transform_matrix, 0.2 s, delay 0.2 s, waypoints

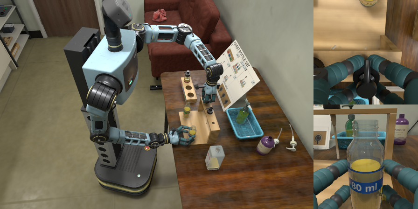R 452 -29 53, 90 44 -4, 44 -90 0, 36, tips 19 -26 130, 19 26 131, -19 26 131, -19 -26 131. L 508 157 163, 0 0 -100, -33 94 0, 2, tips 20 9 130, 19 -9 130, -19 -11 130, -19 12 130. Base. Camera 426 -781 1132, -15 64 -75, 97 23 0
right matrix: 0.035 0.441 0.897 0.452 0.018 -0.898 0.441 -0.029 0.999 0.001 -0.040 0.053; gripper: 0.036; thumb: 0.019 -0.026 0.130; index: 0.019 0.026 0.131; middle: -0.019 0.026 0.131; ring: -0.019 -0.026 0.131
left matrix: -0.943 -0.331 0.001 0.508 -0.331 0.943 0.002 0.157 -0.001 0.002 -1.000 0.163; gripper: 0.002; thumb: 0.020 0.009 0.130; index: 0.019 -0.009 0.130; middle: -0.019 -0.011 0.130; ring: -0.019 0.012 0.130
base: 0.000 0.000 0.000

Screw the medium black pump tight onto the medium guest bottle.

right matrix: 0.035 0.441 0.897 0.452 0.018 -0.898 0.441 -0.030 0.999 0.001 -0.040 0.053; gripper: 0.021; thumb: 0.019 -0.012 0.127; index: 0.019 0.004 0.123; middle: -0.019 0.003 0.123; ring: -0.019 -0.003 0.123
left matrix: -0.945 -0.327 -0.004 0.506 -0.327 0.945 0.001 0.148 0.003 0.002 -1.000 0.240; gripper: 0.000; thumb: 0.019 -0.002 0.124; index: 0.019 0.010 0.119; middle: -0.019 0.008 0.120; ring: -0.019 -0.008 0.120
